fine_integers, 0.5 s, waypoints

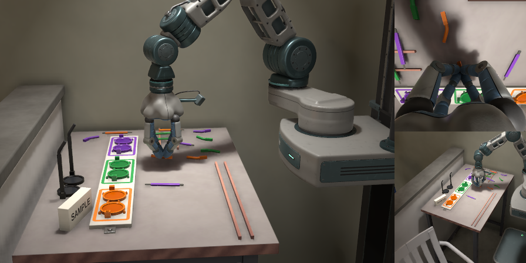R 481 -32 38, 0 0 -100, 73 68 0, 7, tips 0 -14 157, 13 0 156, 0 12 157, -9 0 157. Base. Camera 540 1222 494, -11 -94 -31, -99 12 0
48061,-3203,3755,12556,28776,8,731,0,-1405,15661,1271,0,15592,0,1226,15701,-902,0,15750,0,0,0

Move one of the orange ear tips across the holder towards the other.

48196,-3141,1967,13574,28319,-1,0,0,-1259,15594,1280,0,15580,0,862,15526,-559,0,15581,15,0,0
